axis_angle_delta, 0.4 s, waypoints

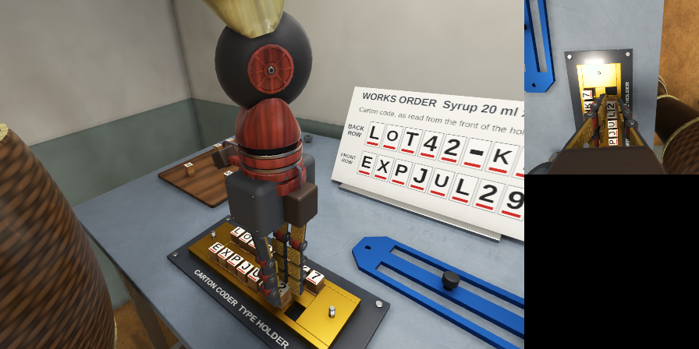R 220 -363 57, 0 1 -100, -92 40 0, 19. Base. Camera -24 -451 370, 81 33 -49, 32 -94 -9

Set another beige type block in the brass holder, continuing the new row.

position: 0.0 0.0 -0.8; rotation: -0.97 -0.25 0.01 0.2; gripper: 1.1
base: 0.0 0.0 0.0
